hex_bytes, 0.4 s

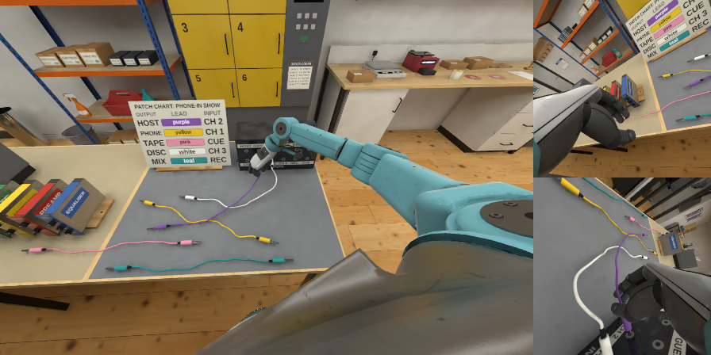R -23 524 502, -2 94 34, -87 15 -47, 9, tips 16 37 123, 23 61 125, 6 60 125. L -533 328 76, 0 100 0, 47 -1 -88, 24, tips 15 -28 124, 24 -67 126, 7 -66 125. Base. Head -28 48. Camera 1450, 0 75 66, 100 0 0

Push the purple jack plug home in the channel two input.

8057F68008117FC809F6A7F17E38238067D98148007EC815800800800800800800BFC800800800800800800800800800800800800800800
